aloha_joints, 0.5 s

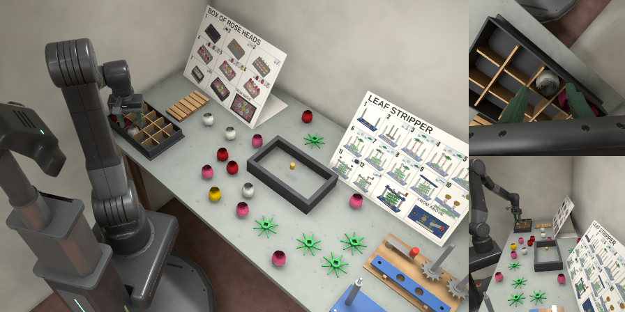R joints -28 21 105 0 54 13, 416 115 72, 0 0 -100, -26 97 0, 54. Torso joints 346. Base. Camera -513 -497 1151, 62 16 -77, 25 -97 0
[-0.488, 0.359, 1.836, -0.002, 0.947, 0.229, 0.49, 0.346, 0.000, 0.000, 0.000]

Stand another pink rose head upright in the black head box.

[-0.272, 0.202, 1.921, -0.002, 1.019, 0.013, 0.49, 0.346, 0.000, 0.000, 0.000]
